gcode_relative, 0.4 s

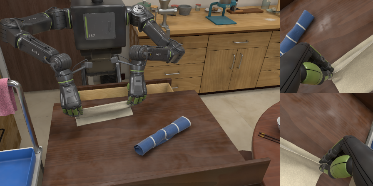R 559 -133 851, -27 10 -96, 96 12 -26, 0, tips 15 38 125, 22 50 125, 4 48 126, -13 47 122, -28 49 109. L 525 88 850, -26 -16 -95, -96 -1 27, 0, tips 14 -40 125, 22 -48 125, 4 -48 126, -12 -47 122, -28 -49 109. Base. Camera 1435 -62 1496, -82 18 -54, 20 98 1

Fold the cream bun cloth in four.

T1 G91 G1 X9.4 Y1.2 Z-22.4 A-0.6 B1.7 C0.1 S0.0
T2 G91 G1 X8.8 Y1.0 Z-23.3 A0.7 B1.6 C0.8 S0.0
